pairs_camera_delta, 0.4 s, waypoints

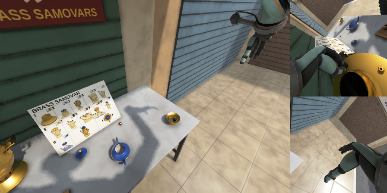R 387 -143 437, -1 77 63, 81 -37 46, 81, tips 13 -10 103, 18 89 104, 3 90 105. L -632 190 460, 0 77 64, -77 40 -49, 18, tips 13 -23 104, 20 -54 105, 6 -53 106. Base. Camera 689, 1 -78 -63

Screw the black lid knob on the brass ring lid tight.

R: position x=+0 y=+0 z=+0 rotation rx=+0.1 ry=+0.0 rz=+0.1 thumb thumb_x=+0 thumb_y=+0 thumb_z=+0 | L: position x=+0 y=+0 z=-1 rotation rx=-0.1 ry=+0.0 rz=+0.0 grip=+6 thumb thumb_x=+0 thumb_y=+4 thumb_z=+0 index index_x=+0 index_y=-3 index_z=+0 middle middle_x=+0 middle_y=-3 middle_z=+0 | base forward=+0 left=+0 turn_left=+0.0
